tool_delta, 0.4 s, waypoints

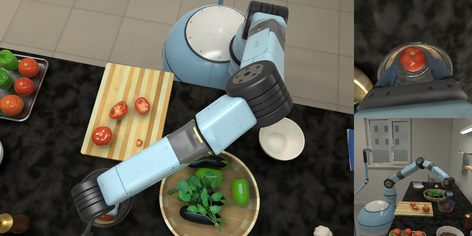R -209 942 70, -10 100 -1, -99 -9 10, 80. Camera 1010, 1 93 36, 100 -1 0

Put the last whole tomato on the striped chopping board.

R500499530500500501500
